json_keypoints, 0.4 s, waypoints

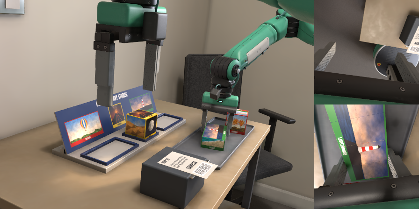R 544 -124 30, 0 0 -100, 97 25 0, 69. L 512 480 282, 0 0 -100, 0 -100 0, 110. Base. Camera 260 884 401, 43 -86 -28, -88 -47 9
{"right": {"points": [543.5, -124.0, 149.9, 501.1, -135.2, 29.7, 587.1, -112.6, 30.1]}, "left": {"points": [511.9, 479.8, 402.1, 511.7, 414.7, 282.2, 511.6, 544.7, 282.0]}, "base": [0.0, 0.0, 0.000]}

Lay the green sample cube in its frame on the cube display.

{"right": {"points": [550.6, -124.9, 161.5, 510.4, -135.2, 41.4, 591.5, -114.7, 41.6]}, "left": {"points": [511.8, 480.0, 401.9, 511.6, 414.9, 282.0, 511.6, 544.9, 281.9]}, "base": [0.0, 0.2, 0.000]}
